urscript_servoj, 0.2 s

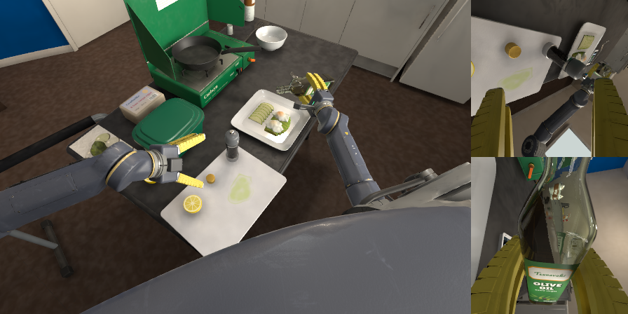R joints 5 26 14 83 -143 11 -94, 663 -598 119, 97 -22 -8, 3 -26 97, 59. L joints 57 31 -86 122 -152 55 131, 457 -75 166, 21 -72 -66, 70 -36 62, 109. Camera 85 -28 732, 50 -22 -84, -40 -92 0
servoj([0.0804, 0.4612, 0.2365, 1.4497, -2.4942, 0.1874, -1.6398]) # right
rq_move(117) # right
servoj([0.9872, 0.5437, -1.4962, 2.1330, -2.6478, 0.9584, 2.2935]) # left
rq_move(3) # left

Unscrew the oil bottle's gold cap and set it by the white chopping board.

servoj([0.0803, 0.4589, 0.2396, 1.4539, -2.5001, 0.1901, -1.6430]) # right
rq_move(141) # right
servoj([0.9755, 0.5500, -1.4871, 2.1357, -2.6475, 0.9382, 2.2942]) # left
